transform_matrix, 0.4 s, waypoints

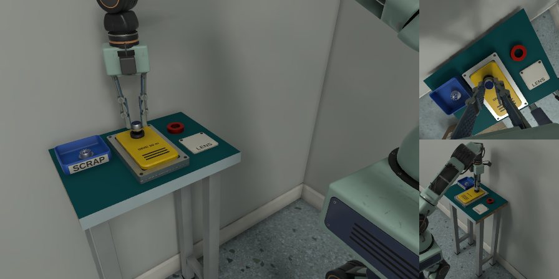R 576 289 80, -1 0 -100, -22 -98 0, 25. Camera -88 455 406, 75 -43 -51, -50 -87 0
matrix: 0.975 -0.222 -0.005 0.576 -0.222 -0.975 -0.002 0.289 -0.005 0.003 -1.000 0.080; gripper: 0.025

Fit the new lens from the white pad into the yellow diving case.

matrix: 0.975 -0.222 -0.005 0.578 -0.222 -0.975 -0.001 0.289 -0.005 0.002 -1.000 0.073; gripper: 0.021
